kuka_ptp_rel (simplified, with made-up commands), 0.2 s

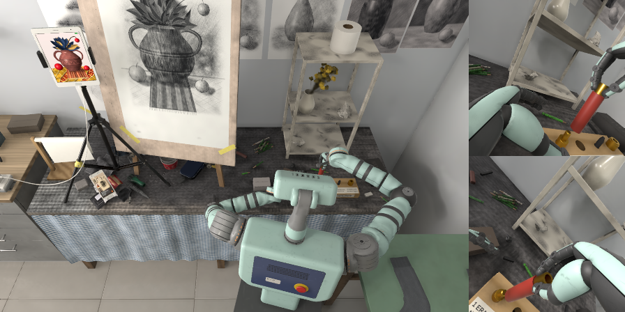R joints 88 54 -68 101 84 -80 79, 581 -103 179, 0 0 -100, 97 26 0, 9, tips 14 29 104, 21 50 105, 4 52 105. L joints 40 30 -49 109 3 -48 145, 534 -30 107, 32 -90 -29, -94 -34 0, 81, tips 13 10 103, 18 -89 104, 3 -90 105. Torso joints 218. Base. Camera -495 66 1382, 64 16 -75, 25 -97 0

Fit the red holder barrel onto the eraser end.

R: PTP_REL {A1 0.41, A2 -1.10, A3 -0.30, A4 0.06, A5 -0.29, A6 -0.69, A7 1.41}
R: GRIP(0.0)
